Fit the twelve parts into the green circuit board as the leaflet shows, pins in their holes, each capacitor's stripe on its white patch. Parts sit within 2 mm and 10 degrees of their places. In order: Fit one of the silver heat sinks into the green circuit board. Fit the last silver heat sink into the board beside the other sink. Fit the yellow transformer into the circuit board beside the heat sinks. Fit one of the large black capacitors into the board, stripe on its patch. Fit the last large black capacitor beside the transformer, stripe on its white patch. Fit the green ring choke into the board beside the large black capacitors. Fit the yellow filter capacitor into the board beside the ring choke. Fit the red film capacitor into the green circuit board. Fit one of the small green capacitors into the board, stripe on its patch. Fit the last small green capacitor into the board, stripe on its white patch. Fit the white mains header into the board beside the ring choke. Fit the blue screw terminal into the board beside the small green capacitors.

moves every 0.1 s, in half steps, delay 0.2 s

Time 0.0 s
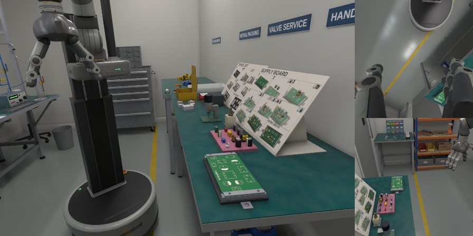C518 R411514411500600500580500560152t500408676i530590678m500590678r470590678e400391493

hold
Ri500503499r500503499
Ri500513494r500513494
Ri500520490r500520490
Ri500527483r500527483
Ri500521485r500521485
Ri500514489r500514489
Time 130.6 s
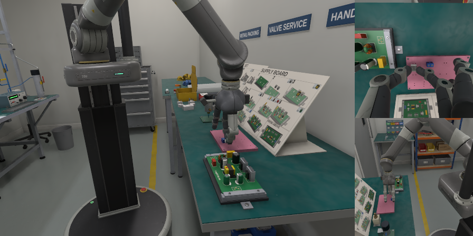C518 R541573418500600504506496600010t500482675i530601674m500515678r470604672e473432413

R471480461500572500500i500497501r500496502
R470484463502574501500i500496502r500497501
R471486461502574501500i500496502r500496501
R470488459500572500500
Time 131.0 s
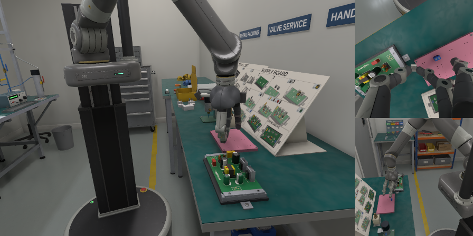C518 R535568409502600504556496583010t500482675i530598675m500515678r470599675e468426414

R469492461500572500500
R470496463501572498500
R474500465501568498500
R478504469500556500500
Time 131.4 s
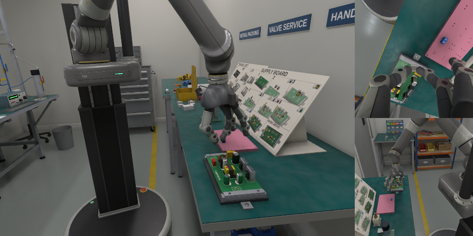C518 R528567401505600502592495539010t500482675i530595676m500515678r470595676e465421416

R484510480499538502500
R491512490500522500500
R497510497
R496506498
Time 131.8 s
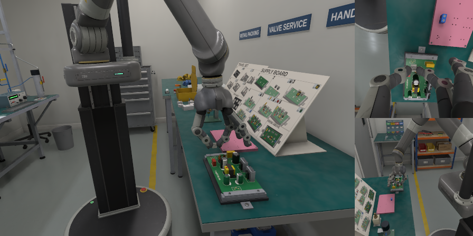C518 R525568396505600501600495508010t500482675i530595676m500515678r470595676e465421417

hold
hold
R500514500
R500526500
R500526500
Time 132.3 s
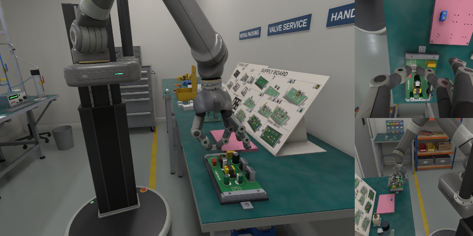C518 R525569396506600501600494508010t500482675i530595676m500515678r470595676e466422416

R500518500
R500512500
R500510500
R500510500500502500500
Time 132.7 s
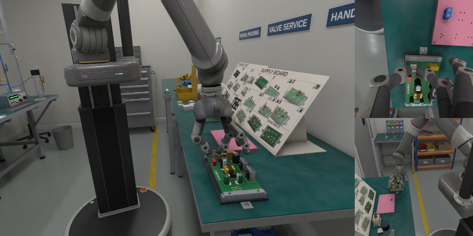C518 R525574396505600501600495508010t500482675i530595676m500515678r470595676e468424415

R500508500
hold
hold
hold
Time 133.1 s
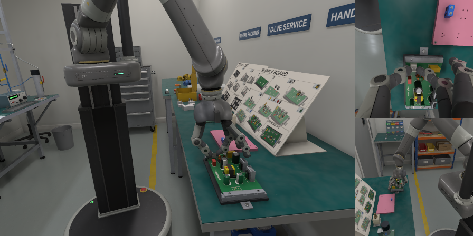C518 R525577396505600501600495507010t500482675i530595676m500515678r470595676e469426415

Rt500507497m500488495
Rt500501500m500499500
Rt500498500m500501500
Rt500497500m500502500
Rt500496500m500503500
Ri500502499m500503500r500502499
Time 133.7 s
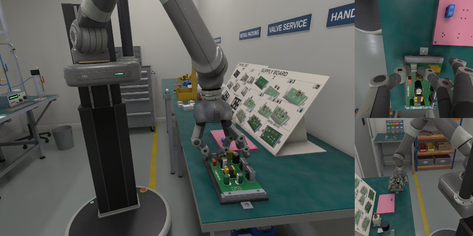C518 R525577396505600501600495507015t500480675i530595676m500518678r470595676e469426415

Ri500507497m500503500r500507497
Ri500517491r500518491
R500494500i500520487r500520488
R498484499t500499500i500518487r500517488
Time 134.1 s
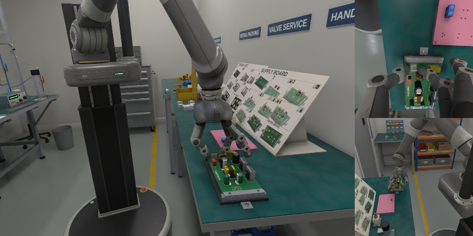C518 R525577396505600501600495507020t500477675i530603673m500521678r470603672e469426415

R498472499r500512491
R499466502i500508493r500508493
R502468505500494500500i500505496r500505496
R505478513499482502500i500504497
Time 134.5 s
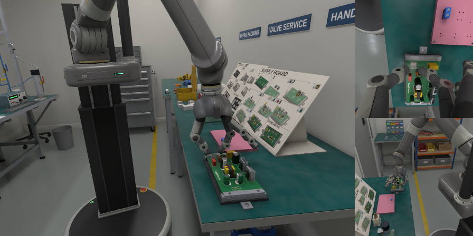C518 R525572395506600500600494507021t500477675i530620661m500521678r470621660e467424415

R511486524499466502500
R520492541499450502500
R524494551499436502500
R524498556499428502500
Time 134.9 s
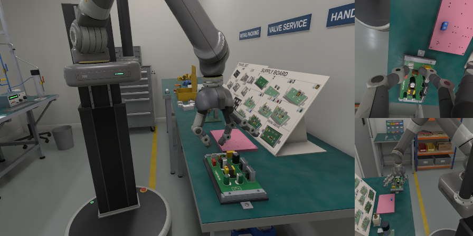C518 R527567401504600501595495532022t500477675i530625657m500521678r470625657e466420417

R524502556499428502500
R526504557499428502500
R528506557500426500500
R527510559500426500500
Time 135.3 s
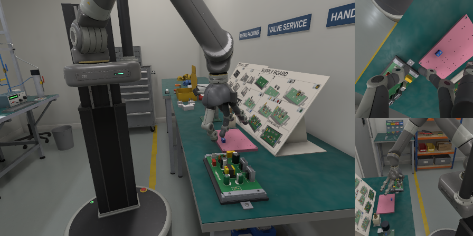C518 R533568414502600502563497577022t500477675i530625657m500521678r470625657e468422418

R526514557499430502500
R525516554497432501500
R521518544498444499500
R513518531500462500500
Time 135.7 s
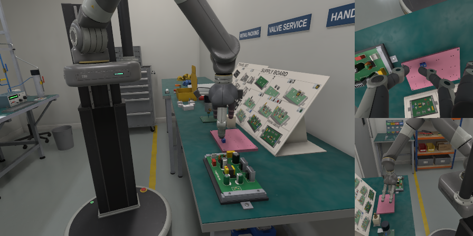C518 R539571426500600502512498599022t500477675i530625657m500521678r470625657e474427419

R506516516500478500500
R504512506
R500508500
R498502499
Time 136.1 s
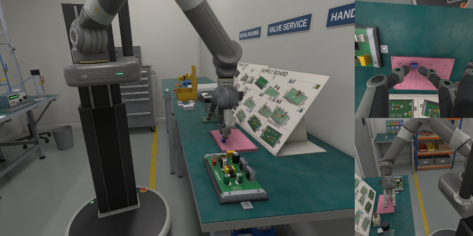C518 R541574431499600501492499600022t500477675i530625657m500521678r470625657e477430419

hold
hold
hold
R500508500t500498501m500501500
R499518502
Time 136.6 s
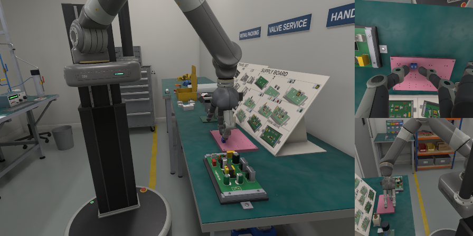C518 R540574431500600501493499600022t500477675i530625657m500521678r470625657e477431419

R499520502t500499500
R500518500
R500512500
R500508500
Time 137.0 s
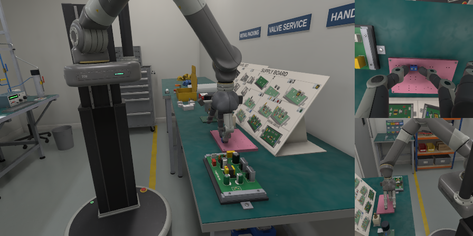C518 R541578431500600501493499600024t500475676i530625657m500522679r470625657e479433419

hold
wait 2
Rt500505500m500494499
hold
Rm500494500
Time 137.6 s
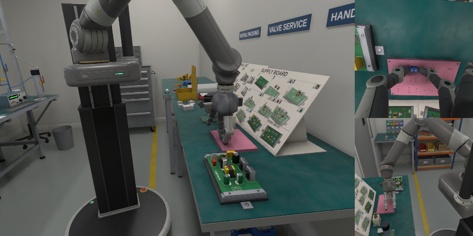C518 R541580431500600501493499600023t500475676i530625657m500522679r470625657e479434419

Rt500502499m500497499
Rt500507497i500497502m500488495r500497502
Rt500512495i500493506m500480491r500493506
R500496500t500514494i500493506m500478490r500493506
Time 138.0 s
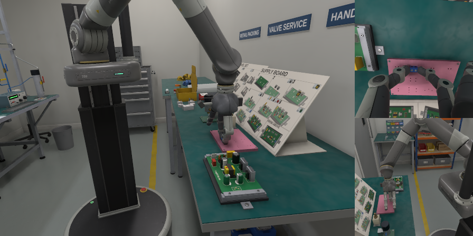C518 R541579431500600501493499600017t500478676i530625657m500518678r470624657e479434419

R500490500t500514494i500492506m500478490r500492506
R500484500t500514495i500492506r500492506
R500482500i500492506r500492506
R499480497500506500500i500492505r500492505
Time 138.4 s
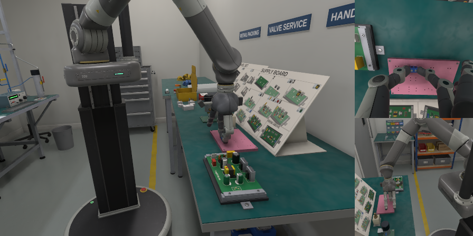C518 R541578431500600501493499600014t500480675i530615665m500517677r470615665e478433419

R498482490500518500500i500492505r500492505
R497482477500538500500
R495482465502558501500i500493504r500493504
R496482459503572499500
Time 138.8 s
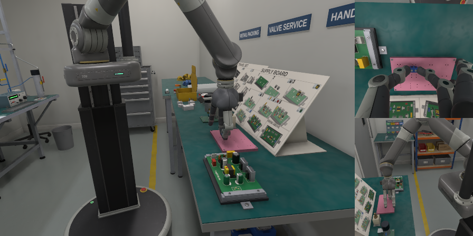C518 R540574430500600501503499600014t500480675i530606671m500517677r470606671e476429420

R495484456500580500500
R493486456500582500500
R493488456500582500500i500498501r500498501
R494488454500584500500
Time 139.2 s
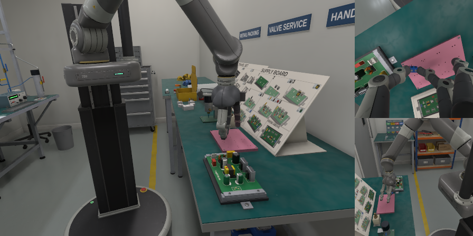C518 R539570420501600502557498582014t500480675i530600674m500517677r470600674e474426420

R495490455500584500500
R495490455500582500500
R495490455500582500500
R494492454500584500500
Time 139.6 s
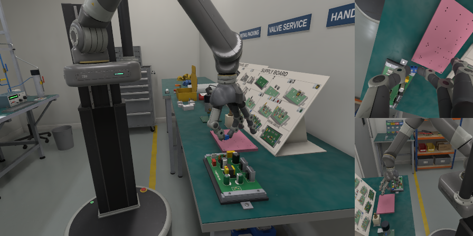C518 R538568410502600501595498531014t500480675i530599675m500517677r470599675e473424422

R494494454498584499500
R495494455498582499500
R495494456500582500500
R493496456500582500500
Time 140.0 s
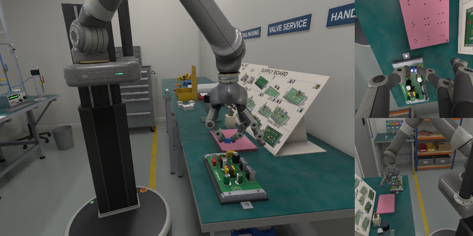C518 R537566401503600499597497474014t500480675i530599675m500517677r470599675e474423424

R495496455498582499500
R495496456498584499500
R495496455498584499500
R494498454498582499500
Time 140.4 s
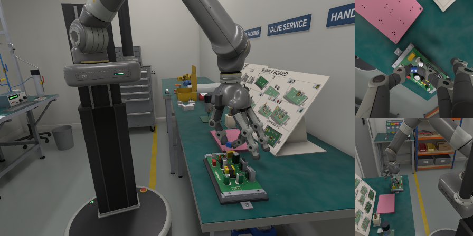C518 R536565390502600497555497417014t500480675i530599675m500517677r470599675e477424427

R494498454500582500500
R495500455500582500500
R495500455498582499500
R495502456498582499500
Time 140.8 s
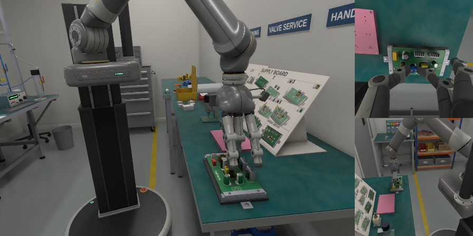C518 R535565381500600497501497400014t500480675i530599675m500517677r470599675e480427429

R495500455498584499500
R494502452498584499500
R495504455500582500500
R495508456500580500500
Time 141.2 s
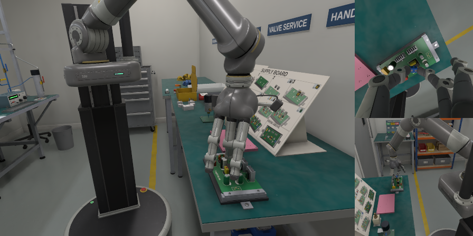C518 R534565369498600497434496425014t500480675i530599675m500517677r470599675e486434429

R495510456499576502500
R496512464499564502500
R498514475498544499500
R497512486498524499500
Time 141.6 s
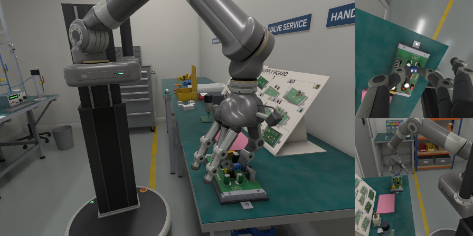C518 R533567360495600499403495476014t500480675i530599675m500517677r470599675e490443427

R498508495498510499500
R500506500
R499504502
hold
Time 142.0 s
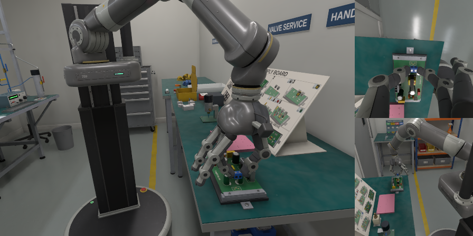C518 R532569357496600499400496493014t500480675i530599675m500517677r470599675e490446427

hold
hold
R500514500
R500526500
R498526499
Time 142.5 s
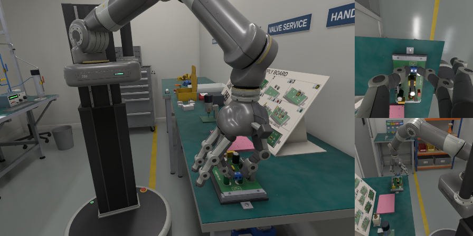C518 R532570357496600499400496492014t500480675i530599675m500517677r470599675e490446427

R498518499
R498512499
R500510500
R500510500
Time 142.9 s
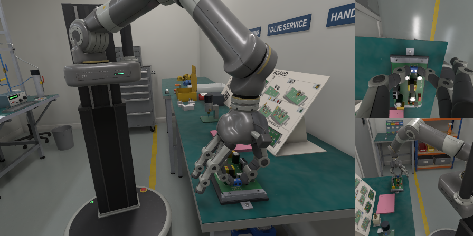C518 R532575357496600499400496492014t500480675i530599675m500517677r470599675e491449426

R500508500
hold
hold
hold
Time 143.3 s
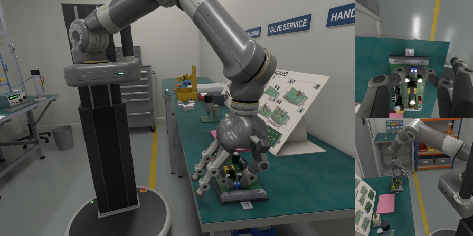C518 R532577357496600499400496492014t500480675i530599675m500517677r470599675e492450425

R500498500502500501500t500507498m500488496
Rt500501500m500499500
Rt500499500m500501500
Rt500497500m500502500
Rt500496499m500503499
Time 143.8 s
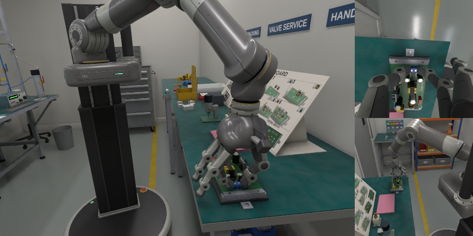C518 R532577357495600500400495492016t500479675i530599675m500518678r470599675e491451425

Rt500492500i500507496m500508500r500507496
Ri500515491m500508500r500515491
Ri500516490r500520487
Ri500515490
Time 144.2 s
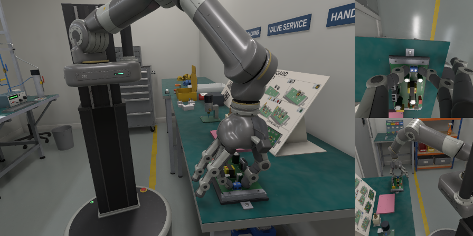C518 R532577357495600500400495492024t500475675i530600674m500522678r470600674e491451425

Rt500498500i500512491r500511491
R498496499i500509493r500507494
R498486499
R500476500i500503497
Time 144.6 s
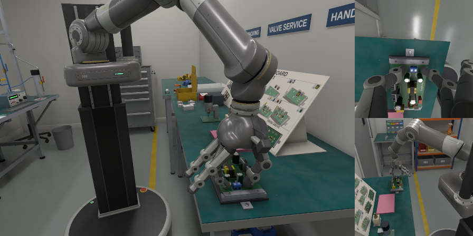C518 R532577357495600500400495492035t500470676i530619662m500528678r470620662e491451425

R499470502
R497462507i500501499
R496448516
R492434534
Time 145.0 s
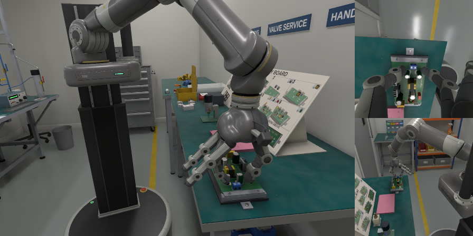C518 R532571357496600500400496492036t500469676i530624657m500528678r470624657e490446427

R490422554500500500500
R485420565
R483426571
R483438571
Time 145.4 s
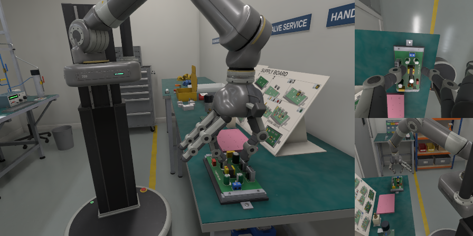C518 R530556366496600499400496492036t500469676i530625657m500528678r470624657e487430437

R484454569
R486474557
R492498540
R495510522
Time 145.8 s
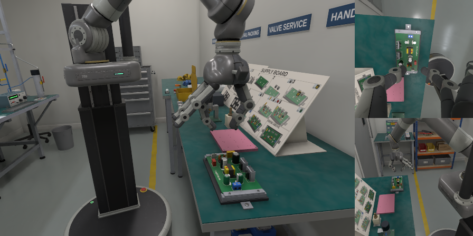C518 R526544381496600499400496492036t500469676i530625657m500528678r470624657e481417448

hold
R499500502
hold
hold
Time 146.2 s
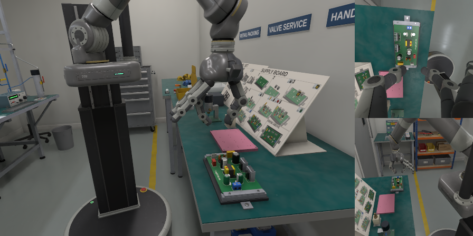C518 R526545386496600499400496492036t500469676i530625657m500528678r470624657e481417450

hold
R500500500
hold
hold
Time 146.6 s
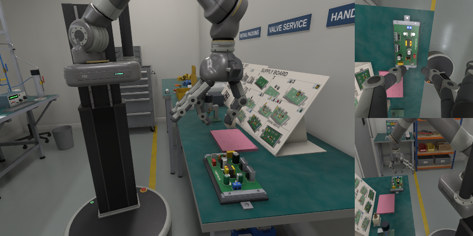C518 R526545386496600500400496492036t500469676i530625657m500528678r470624657e481417450

hold
hold
hold
hold
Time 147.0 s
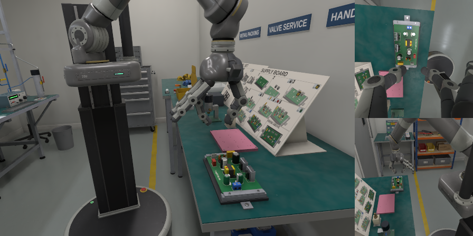C518 R526545386496600500400496492036t500469676i530625657m500528678r470624657e481417450

done
